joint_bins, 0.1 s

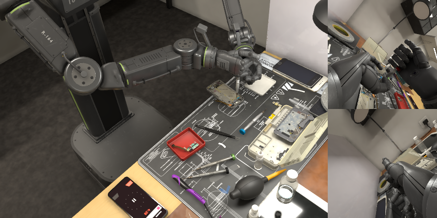R joints 46 1 -81 75 134 43 3, 564 208 162, 40 91 -5, 92 -40 0, 0, tips 46 84 65, 19 39 47, 4 38 45, -11 35 39, -24 37 53. L joints 39 51 -78 80 44 34 104, 545 163 89, 16 -99 0, -99 -16 0, 12, tips 14 -22 91, 15 -57 92, 5 -36 62, -9 -34 55, -18 -34 49. Torso joints 704. Base. Camera 937 -415 763, -53 39 -75, 69 72 -11

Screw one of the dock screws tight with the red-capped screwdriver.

128 128 128 128 128 128 128 0 128 128 128 128 128 128 128 128 128 128 128 128 128 128 128 119 124 142 128 142 121 111 39 128 128 128 128 128 128 128 128 128 128 128 128 128 128 128 128 128 128 128
